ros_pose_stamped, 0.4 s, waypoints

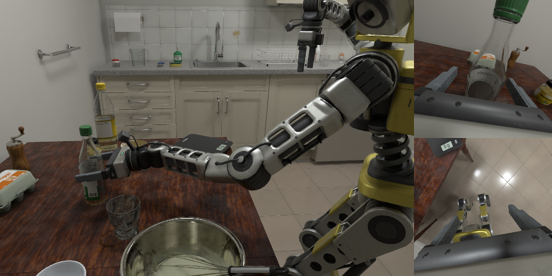R 276 -165 1117, 0 0 -100, 0 -100 0, 110. L 676 494 871, 78 59 -17, 60 -80 0, 110. Camera -11 911 1261, 51 -77 -38, -83 -56 1
right_pose: {position: {x: 0.2756, y: -0.1652, z: 1.1170}, orientation: {x: -1.000, y: 0.000, z: -0.001, w: 0.001}}
right_gripper: {position: 0.1100}
left_pose: {position: {x: 0.6757, y: 0.4943, z: 0.8713}, orientation: {x: -0.726, y: -0.244, z: -0.609, w: 0.205}}
left_gripper: {position: 0.1100}

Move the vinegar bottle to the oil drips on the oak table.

right_pose: {position: {x: 0.2755, y: -0.1650, z: 1.1170}, orientation: {x: -1.000, y: 0.000, z: 0.000, w: 0.001}}
left_pose: {position: {x: 0.6777, y: 0.4946, z: 0.8712}, orientation: {x: -0.726, y: -0.244, z: -0.610, w: 0.203}}
left_gripper: {position: 0.0700}
